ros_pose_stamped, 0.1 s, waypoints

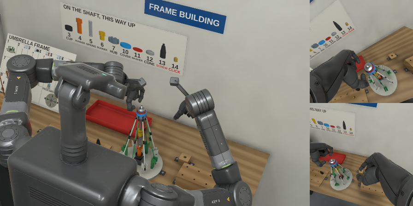R 489 -93 380, 4 50 -87, 100 -9 0, 5, tips 15 32 124, 16 61 125, 6 43 74, -10 41 66, -22 40 59. L 549 102 303, 0 -15 -99, -100 0 0, 24, tips 17 -20 106, 16 -73 108, 6 -44 67, -10 -41 60, -22 -40 54. Base. Camera -572 -457 1247, 74 32 -59, 44 -90 6
right_pose: {position: {x: 0.4894, y: -0.0931, z: 0.3803}, orientation: {x: -0.714, y: -0.651, z: -0.190, w: 0.176}}
right_gripper: {position: 0.0048}
right_thumb: {thumb_x: 0.0152, thumb_y: 0.0324, thumb_z: 0.1241}
right_index: {index_x: 0.0157, index_y: 0.0611, index_z: 0.1251}
right_middle: {middle_x: 0.0061, middle_y: 0.0434, middle_z: 0.0744}
right_ring: {ring_x: -0.0102, ring_y: 0.0406, ring_z: 0.0663}
right_little: {little_x: -0.0217, little_y: 0.0395, little_z: 0.0591}
left_pose: {position: {x: 0.5487, y: 0.1021, z: 0.3033}, orientation: {x: 0.706, y: -0.704, z: 0.053, w: 0.055}}
left_gripper: {position: 0.0237}
left_thumb: {thumb_x: 0.0166, thumb_y: -0.0201, thumb_z: 0.1063}
left_index: {index_x: 0.0164, index_y: -0.0735, index_z: 0.1082}
left_middle: {middle_x: 0.0062, middle_y: -0.0441, middle_z: 0.0671}
left_ring: {ring_x: -0.0096, ring_y: -0.0408, ring_z: 0.0597}
left_little: {little_x: -0.0215, little_y: -0.0398, little_z: 0.0537}
base: {forward: 0.0000, left: 0.0000, turn_left: 0.000}

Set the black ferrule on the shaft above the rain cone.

right_pose: {position: {x: 0.4892, y: -0.0934, z: 0.3806}, orientation: {x: -0.713, y: -0.651, z: -0.189, w: 0.178}}
right_gripper: {position: 0.0053}
right_thumb: {thumb_x: 0.0151, thumb_y: 0.0325, thumb_z: 0.1241}
right_index: {index_x: 0.0156, index_y: 0.0610, index_z: 0.1251}
right_middle: {middle_x: 0.0058, middle_y: 0.0433, middle_z: 0.0735}
right_ring: {ring_x: -0.0103, ring_y: 0.0406, ring_z: 0.0665}
right_little: {little_x: -0.0215, little_y: 0.0396, little_z: 0.0591}
left_pose: {position: {x: 0.5478, y: 0.1363, z: 0.3119}, orientation: {x: 0.708, y: -0.702, z: 0.058, w: 0.056}}
left_gripper: {position: 0.0409}
left_thumb: {thumb_x: 0.0151, thumb_y: -0.0067, thumb_z: 0.1201}
left_index: {index_x: 0.0149, index_y: -0.0863, index_z: 0.1214}
left_middle: {middle_x: 0.0062, middle_y: -0.0435, middle_z: 0.0725}
left_ring: {ring_x: -0.0097, ring_y: -0.0408, ring_z: 0.0616}
left_little: {little_x: -0.0217, little_y: -0.0390, little_z: 0.0569}
base: {forward: 0.0004, left: -0.0004, turn_left: 0.001}
